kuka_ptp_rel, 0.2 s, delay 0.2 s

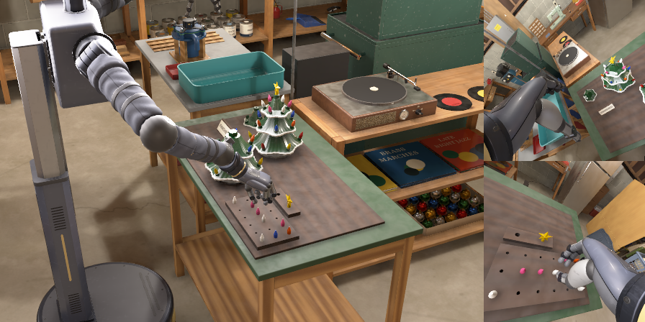R joints 43 72 -84 102 13 -42 96, 487 -408 902, 9 5 -99, 93 -37 6, 17, tips 14 31 124, 24 63 125, 6 63 125, -10 41 65, -21 39 59. L joints 83 54 -52 115 68 -100 51, 520 241 1308, 0 0 -100, -100 0 0, 96, tips 15 12 123, 21 -106 124, 4 -106 125, -13 -107 122, -28 -104 102. Torso joints 854. Base. Camera -143 -1928 2037, 30 80 -52, 94 -35 -1

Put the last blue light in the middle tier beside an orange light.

R: PTP_REL {A1 2.54, A2 -1.36, A3 -3.03, A4 -6.48, A5 3.94, A6 1.05, A7 -0.85}
R: GRIP(17.6)
L: PTP_REL {A1 0.11, A2 -0.01, A3 0.05, A4 -0.08, A5 0.09, A6 -0.07, A7 -0.07}
SET_torso({t1 -1.0})
